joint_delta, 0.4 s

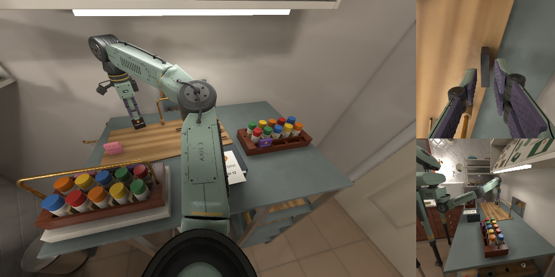R joints 11 111 -86 62 107 -103 120, 793 236 83, 0 0 -100, 91 42 0, 22. Torso joints 618. Base. Head -8 43. Camera 238 -11 420, 72 -10 -68, -13 -99 0

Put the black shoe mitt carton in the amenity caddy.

R508487499520492512509500 B500500500
